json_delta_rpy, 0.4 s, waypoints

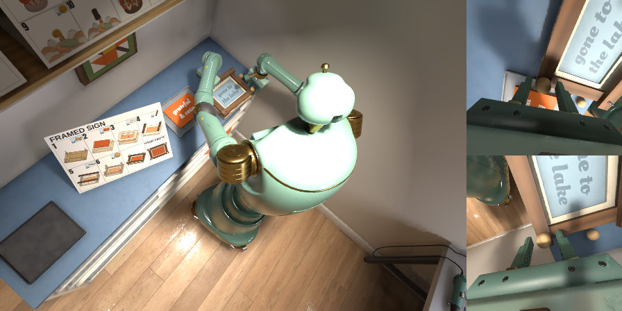R 517 -187 837, 0 0 -100, 95 33 0, 46. L 580 68 835, 0 0 -100, -87 -49 0, 46. Base. Camera -117 531 1986, 24 -36 -90, -39 -89 24

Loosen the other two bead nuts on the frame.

{"right": {"position": {"x": -0.4, "y": 0.1, "z": -0.2}, "rotation": {"roll": 0.2, "pitch": -0.4, "yaw": -51.2}}, "left": {"position": {"x": 0.1, "y": 0.3, "z": 0.7}, "rotation": {"roll": -0.2, "pitch": -0.3, "yaw": -51.1}}}
